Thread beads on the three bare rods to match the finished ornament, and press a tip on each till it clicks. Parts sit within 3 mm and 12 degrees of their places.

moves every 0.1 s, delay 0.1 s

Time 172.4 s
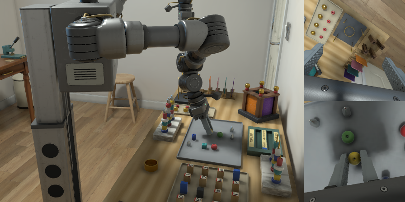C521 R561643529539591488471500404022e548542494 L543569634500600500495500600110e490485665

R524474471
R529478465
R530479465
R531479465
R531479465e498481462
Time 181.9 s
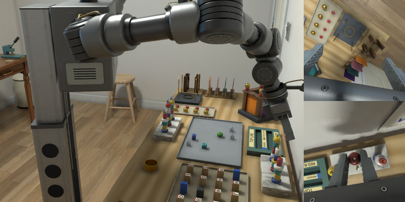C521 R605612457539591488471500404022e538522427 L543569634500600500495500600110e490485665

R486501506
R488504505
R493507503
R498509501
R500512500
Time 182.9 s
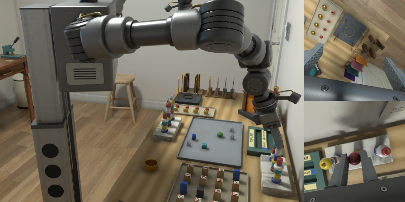C521 R599621460539591488471500404022e539527427 L543569634500600500495500600110e490485665

hold
hold
R499500500500500500510
hold
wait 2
R500490500
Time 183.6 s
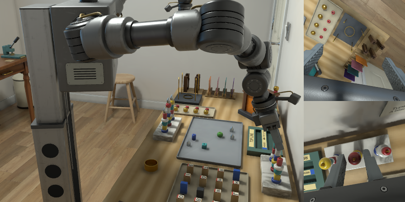C521 R599621460539591488471500404032e539527427 L543569634500600500495500600110e490485665

R500474501
R497468510
R492476526e504482517
R488492540500500501492e510489528
R488508546e514501533
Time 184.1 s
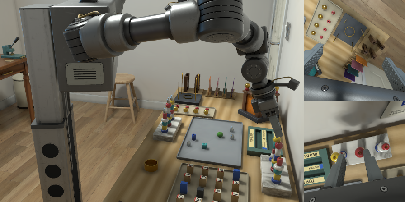C521 R597611465539591488471500404032e539520429 L542569634500600500495500600110e490485665

R487520547e516510537
R487524546e516514540
R486525545e514516541
R486525545
R486525545
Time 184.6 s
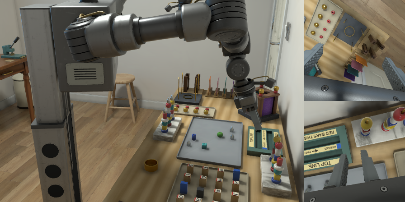C521 R591620489539591488471500404024e547525449 L543569634500600500495500600110e490485665

R487524545
R487525545
R487524544
R488521539
R491515529
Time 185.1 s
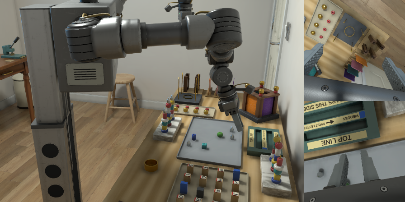C521 R584634514539591488471500404024e551536472 L543569634500600500495500600110e490485665

R495510518
R498504507
hold
hold
hold
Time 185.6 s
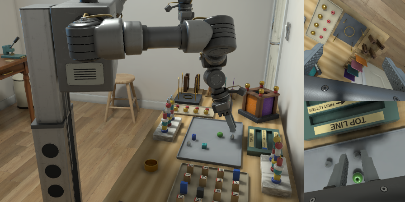C521 R581638522539591488471500404024e550541481 L543569634500600500495500600110e490485665

R500509500e500502504
R500517499e499510503
R500519499e499514503
R500517499
R500510500
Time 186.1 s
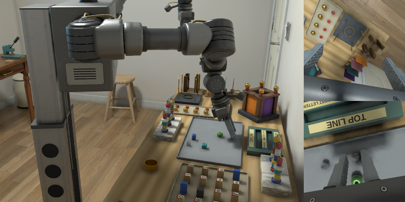C521 R582644522539591488471500404024e550544482 L543570634500600500495500600110e490485665

R500505500
hold
R499501500
R499500500500500500476
hold
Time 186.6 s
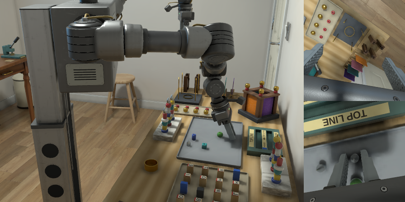C521 R581647522539591488471500404024e550547482 L543569634500600500495500600110e490485665

hold
hold
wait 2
R501497499
R501484497
R502470492
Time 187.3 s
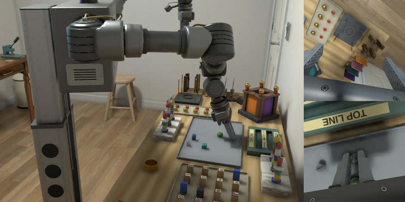C521 R582646522539591488471500404014e550546482 L543569634500600500495500600110e490485665

R505466477
R508470462
R511474454
R512476452e497478455
R512476452e494478456
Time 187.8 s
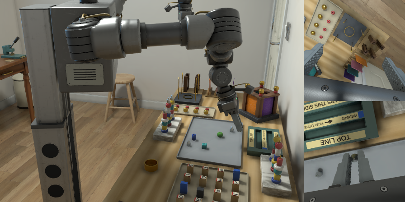C521 R585631508539591488471500404014e550534466 L543569634500600500495500600110e490485665

R511476453e491479456
R511476452
R511477453
R511480451
R512483450
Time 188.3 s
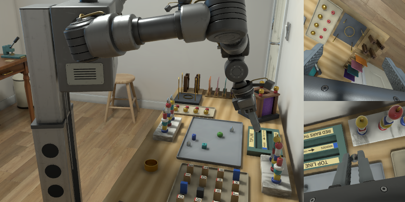C521 R591618483539591488471500404014e545523442 L543569634500600500495500600110e490485665

R512487449
R512491449e482496465
R512496449e482498468
R512498451e483506469
R510500460e486511474
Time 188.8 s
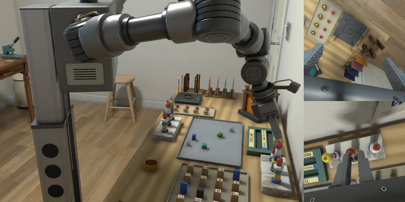C521 R597612455539592488471500404014e535521422 L543569634500600500495500600110e490485665

R506501472e490510482
R503500486
hold
hold
hold
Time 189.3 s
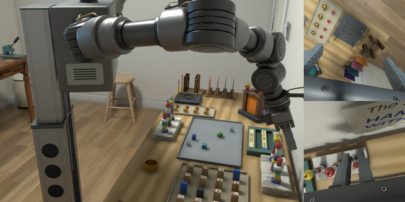C521 R600612442539591488471500404014e531524414 L543569634500600500495500600110e490485665

R494500504
R488501506
R487505507
R490510506
R494514504
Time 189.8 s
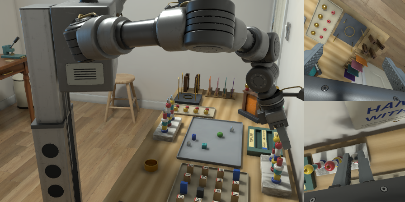C521 R596613444539591488471500404014e530525413 L543569634500600500495500600110e490485665

R498515501
R500512500
R500509499
R499507500
R499507499
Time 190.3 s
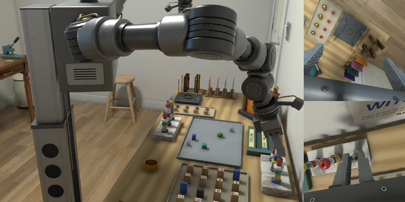C521 R595620445539591488471500404014e531528413 L543569634500600500495500600110e490485665

R499509499
R499511498
R499512498
R499514498
hold
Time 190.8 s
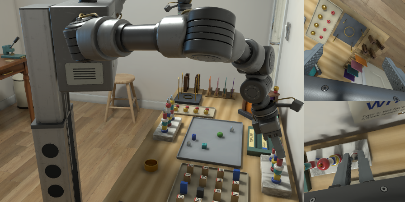C521 R595621445540591488471500404014e531530413 L542569634500600500495500600110e490485665

hold
hold
R499505499
R500501500
R500499501
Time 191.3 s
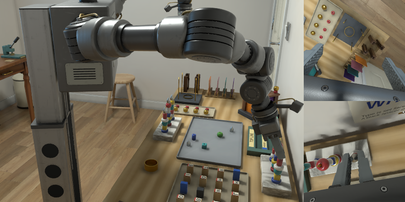C521 R595621445540591488471500404014e531530413 L542569634500600500495500600110e490485665

R500498501
hold
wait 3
R500499500500500499510
hold
hold
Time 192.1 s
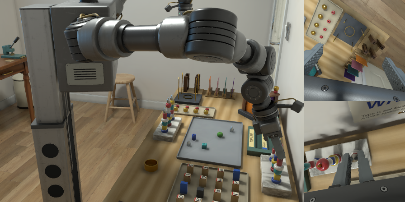C521 R595621445539591488471500404019e531530413 L543569634500600500495500600110e490485665

R499501500
R499499500
R500485500e498489500
R500469502e496480500
R498464513e500476507
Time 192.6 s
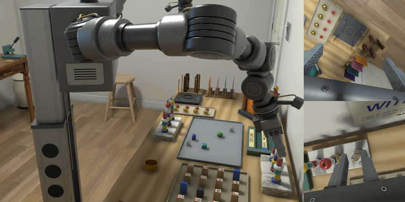C521 R595617445539591488471500404024e531528413 L543569634500600500495500600110e490485665

R496469526
R496485539
R495502546
R495512550
R495516549
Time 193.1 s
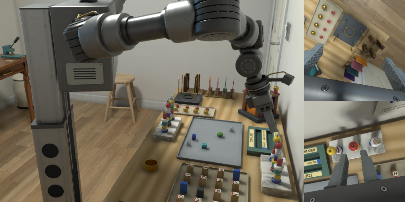C521 R593608463539591488471500404024e535520423 L543569634500600500495500600110e490485665

R495518548e520508542
R494519548e518509543
R494519548e516511544
R494519547
R495519547
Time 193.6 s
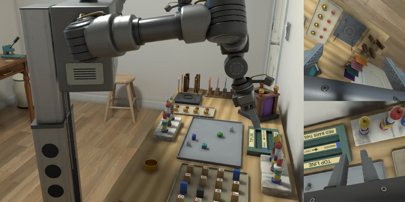C521 R590618489539591488471500404024e546525445 L543569634500600500495500600110e490485665

R495519547
R494519547
R494519547
R495519548
R495519547e498517548
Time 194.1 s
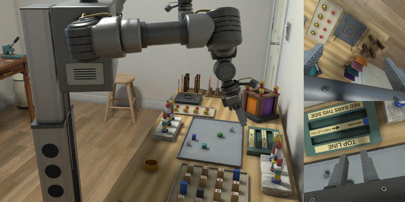C521 R588629515539591488471500404024e551534470 L543569634500600500495500600110e490485665

R494518546e495516547
R495517544e493516544
R495514535
R497508524
R499505511
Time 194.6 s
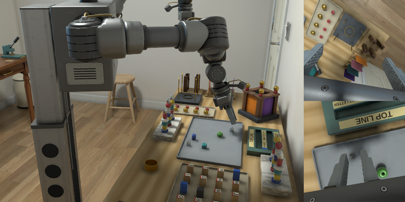C521 R585637537539591487471499404024e548543493 L543569634500600500495500600110e490485665

hold
R500500499
hold
hold
hold
R500508500
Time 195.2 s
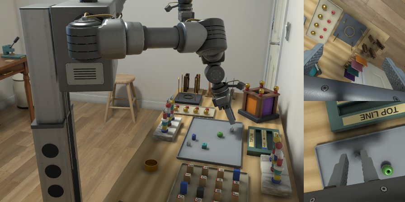C521 R585638539539591488471500404024e547544496 L543569634500600500495500600110e490485665

R500517499
R500520499
R500516500
R499511500
R499506500
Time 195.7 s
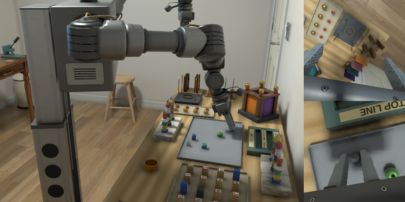C521 R585645539539591488471500404024e546550497 L543569634500600500495500600110e490485665

hold
hold
R500500500500500500476
hold
hold
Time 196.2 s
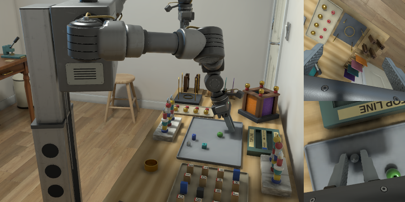C521 R585647539539591488471500404017e546551498 L543569634500600500495500600110e490485665

hold
R500497499
R502484495
R504471489
R509467475
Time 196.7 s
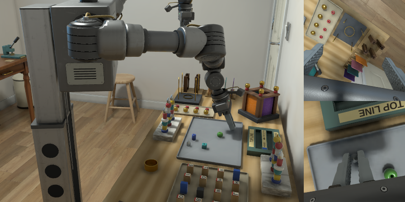C521 R586643537539591488471500404014e547549496 L543569634500600500495500600110e490485665

R513471462
R516475454e507474457
R516477453
R516477454
R516477455
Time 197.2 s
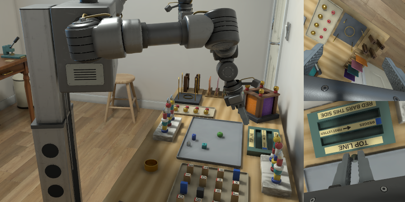C521 R593628516539591488471500404014e550535477 L543569634500600500495500600110e490485665

R517476454
R517477453
R516479453
R517481452
R517485452e491489465
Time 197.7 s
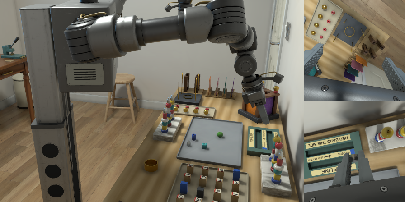C521 R601616492539591488471500404014e548527454 L543569634500600500495500600110e490485665

R517489453e490491467
R513494462
R509497473
R505499487
hold
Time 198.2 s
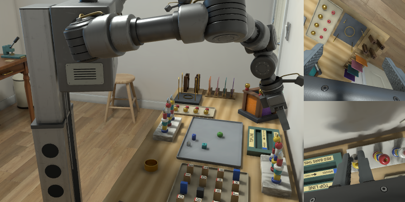C521 R608612472539591488471500404014e544524439 L543569634500600500495500600110e490485665

R500500500
hold
R499500500
R493500503
R488501506
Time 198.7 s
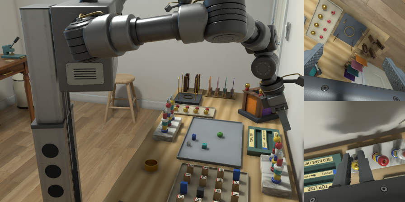C521 R608612472539591488471500404014e544524439 L543569634500600500495500600110e490485665

R488506507
R491511505
R496513502
R499511500
R500508499
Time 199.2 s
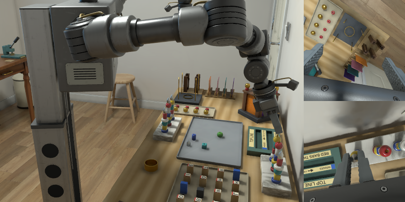C521 R604617474539591488471500404014e544526439 L543569634500600500495500600110e490485665

R500507499
R500509499
R500511499
R500514498
R500515498
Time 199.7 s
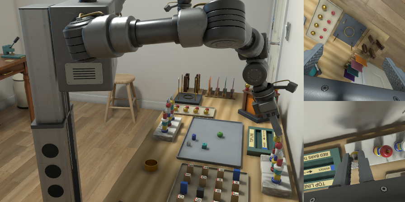C521 R603618474541591487471500404014e544527439 L542569634500600500495500600110e490485665

hold
hold
R500512498
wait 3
R500506499
R500501500500500502513
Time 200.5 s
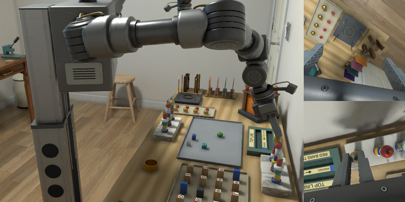C521 R604619474541590488471500404014e544528438 L542569634500600500495500600110e490485665

R500500500
hold
hold
R499498501501501501500
R498493501502507504500
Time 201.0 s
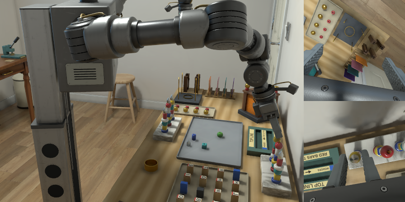C521 R604619474539591488471500404027e545528439 L543569634500600500495500600110e490485665

R498488500502513507500
R499486500503517508500
R499487501504518508500
R499491501505517508500
R500494500505517508500e503498514
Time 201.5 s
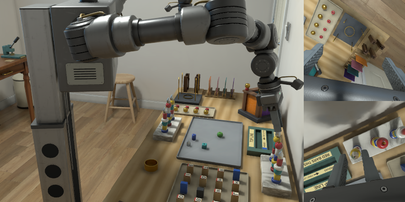C521 R603614474526596485449500414027e546526444 L543569634500600500495500600110e490485665

R500498499505517507500e503496515
R500499500506517507500
R500500500506517507500
R500500500506516506500
R500500500504510503500
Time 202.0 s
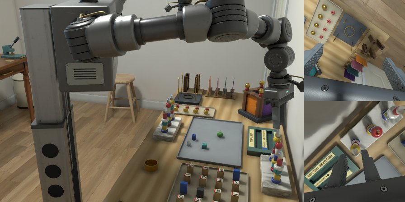C521 R603612474508599490425500434027e547526451 L543569634500600500495500600110e490485665

hold
hold
R499500500500500500500
R500500500500500500473
hold
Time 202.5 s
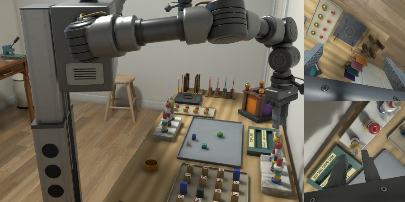C521 R603612474505600493419500441027e548527451 L543569634500600500495500600110e490485665

hold
hold
R499501500
R499504500
R500508500
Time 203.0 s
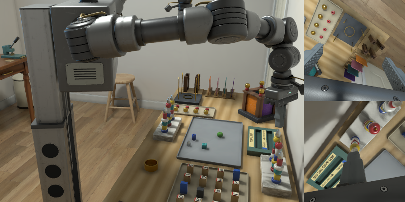C521 R603612474505600493419500441000e548527451 L543569634500600500495500600110e490485665

R500509499
R500508498e500501500
R500511498
R500514497
R500515497
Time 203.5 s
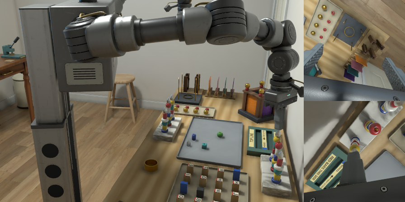C521 R603614474505600494419501441000e548528451 L542569634500600500495500600110e490485665

hold
hold
hold
hold
R501513498
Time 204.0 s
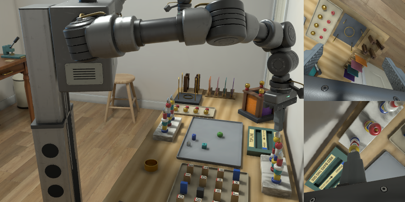C521 R603615474505600493419501441000e548528451 L542569634500600500495500600110e490485665

R501515497
hold
hold
hold
R501508499
R501502500
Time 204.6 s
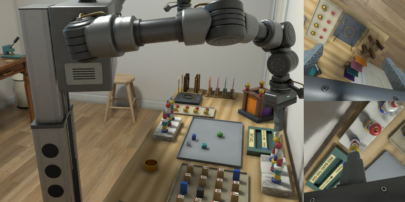C521 R603615474506600494419501441000e548528451 L542569635500600500495500600110e490485665

R501499500
R500497500500500500523
R499497500
hold
R500499500
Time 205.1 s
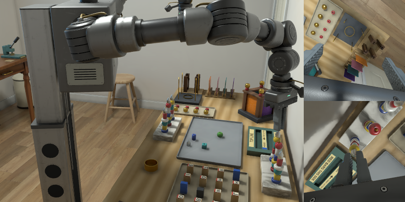C521 R603614474505600493419500441016e548527451 L543569634500600500495500600110e490485665

hold
hold
R500501500
R500505500
R500510500
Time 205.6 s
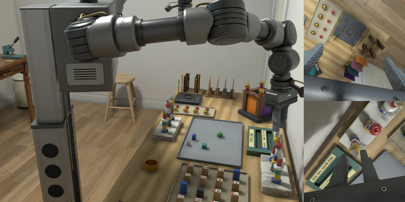C521 R603614474505600493419500441023e548527451 L543569634500600500495500600110e490485665

R500512500
R500512500
R500507500
hold
hold
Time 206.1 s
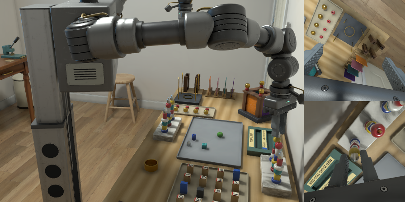C521 R603619474505600493419500441023e548531451 L543569634500600500495500600110e490485665

R499500500500500500487
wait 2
R500500500500500500494
hold
R500498500
hold
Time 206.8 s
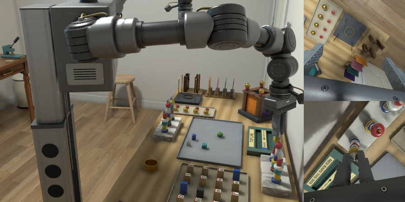C521 R603619474505600493419500441014e548531451 L543569634500600500495500600110e490485665

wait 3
R500499500
R500499500500500500510
R500500500500500500509
hold
hold
R500497500
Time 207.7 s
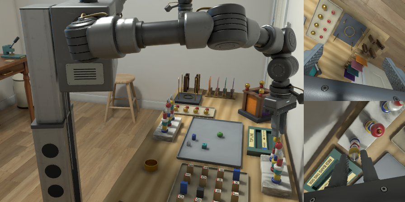C521 R603619474505600493419500441023e548531452 L543569634500600500495500600110e490485665

R500482500
R497467501e495474497
R485465507499497499500e492466492
R471474514498494498500e491471487
R461493520496490497500e492482486
